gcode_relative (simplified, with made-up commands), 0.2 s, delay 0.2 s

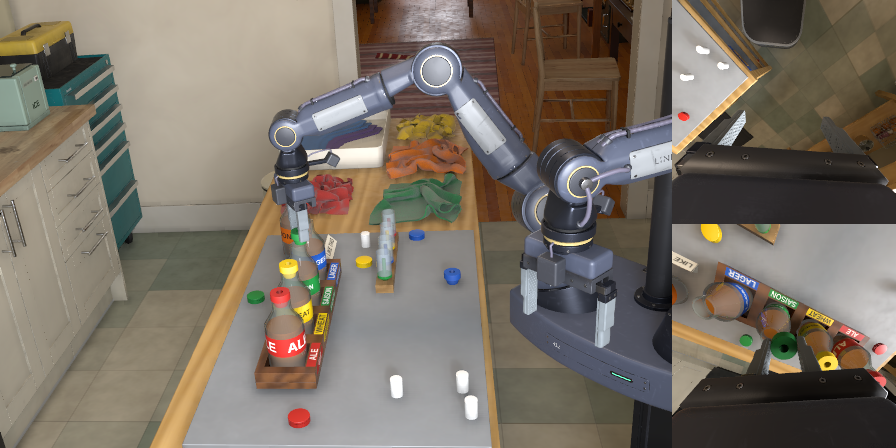R 384 -576 1080, 0 0 -100, 26 97 0, 36. L 429 119 1189, 0 0 -100, 0 100 0, 110. Base. Camera 1246 708 1829, -54 -72 -43, -77 63 -9

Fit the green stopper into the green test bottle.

T1 G91 G1 X-0.4 Y-2.2 Z-0.7 A0.0 B0.0 C0.0 S20.6
